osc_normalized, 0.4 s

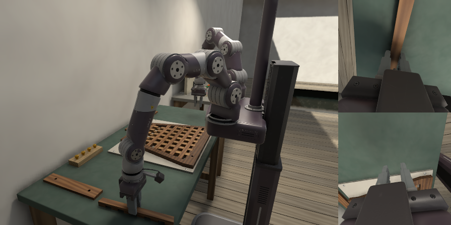R 311 -388 133, 0 0 -100, -100 0 0, 28. L 278 530 28, 0 0 -100, 8 -100 0, 21. Base. Camera -40 1000 566, 36 -87 -33, -92 -39 1

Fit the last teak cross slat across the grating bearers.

[0.000, 0.002, 0.001, 0.000, 0.000, 0.000, 0.40, 0.064, -0.161, 0.307, 0.004, 0.015, 0.102, 1.00, 0.000, 0.000, 0.000]
